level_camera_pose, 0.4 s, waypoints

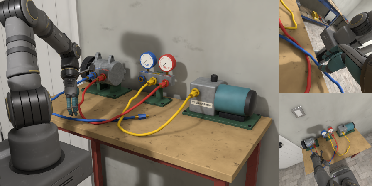R -239 459 1081, 5 100 0, -1 0 -100, 23, tips 13 22 104, 18 57 105, 3 57 105. Base. Camera 513, -1 35 94, 100 2 0
R440615520505600500499500400023t500500500i500500500m500500500 B500500500

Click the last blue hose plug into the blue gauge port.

R440623520505600500499500400022i499500500
